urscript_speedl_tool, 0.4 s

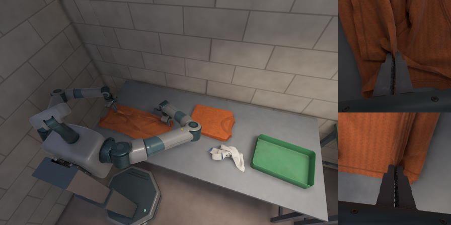R -136 1305 803, 0 100 0, 36 0 93, 3. L -624 1298 979, 0 100 0, -36 0 -93, 4. Base. Camera 1342, -8 81 58, 100 10 0

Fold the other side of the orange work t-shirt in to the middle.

speedl(in_tool([-0.001, -0.009, 0.019, 0.00, 0.00, 0.02]), a=5) # right
rq_move(253) # right
speedl(in_tool([0.000, 0.009, 0.018, 0.00, 0.00, 0.00]), a=5) # left
rq_move(252) # left
set_base([0.000, 0.000, 0.000])
